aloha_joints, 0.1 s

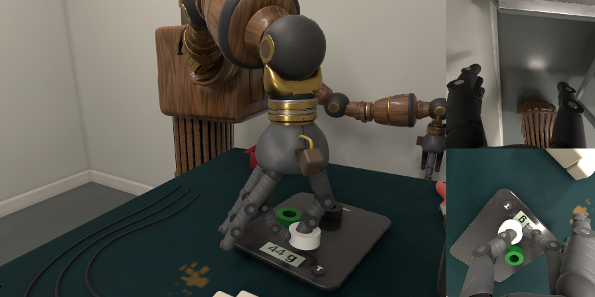R joints -55 131 45 -28 66 -74, 562 -721 834, 6 -6 -100, -76 -65 0, 5, tips 0 -15 145, 23 90 139, 0 8 147, -23 87 141. L joints 48 0 50 0 -98 90, 699 237 605, 0 0 -100, 0 -100 0, 126, tips 0 76 145, 23 -74 147, 0 -74 147, -23 -74 147. Torso joints 531. Camera 710 -1102 1077, -53 79 -30, 84 55 -3
[0.831, 0.000, 0.871, 0.000, -1.703, 1.571, 1.00, 0.000, 0.076, 0.145, 0.023, -0.074, 0.147, 0.000, -0.074, 0.147, -0.023, -0.074, 0.147, -0.965, 2.284, 0.794, -0.494, 1.155, -1.289, 0.04, 0.000, -0.015, 0.145, 0.023, 0.090, 0.139, 0.000, 0.008, 0.147, -0.023, 0.087, 0.141, 0.531]

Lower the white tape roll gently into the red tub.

[0.830, 0.001, 0.874, 0.000, -1.704, 1.571, 1.00, 0.000, 0.076, 0.145, 0.023, -0.074, 0.147, 0.000, -0.074, 0.147, -0.023, -0.074, 0.147, -0.834, 2.264, 0.914, -0.603, 1.166, -1.221, 0.00, 0.000, -0.009, 0.142, 0.023, 0.088, 0.140, 0.000, 0.000, 0.143, -0.023, 0.091, 0.138, 0.531]
